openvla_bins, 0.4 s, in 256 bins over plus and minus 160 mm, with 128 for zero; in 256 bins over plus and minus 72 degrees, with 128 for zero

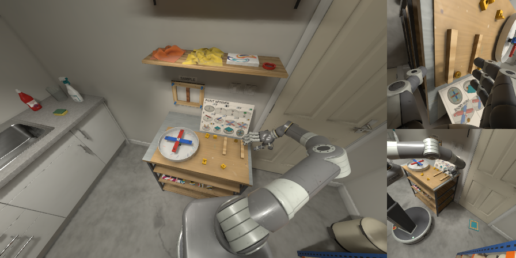R 446 120 1015, -60 44 67, -78 -53 -35, 109, tips 0 -71 177, 30 59 178, 0 61 178, -30 61 178. Base. Camera 1760, 0 -67 -74

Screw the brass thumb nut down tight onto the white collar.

121 123 134 127 127 115 131 128 137 128 128 116 128 128 117 128 128 117 128 128 128 128
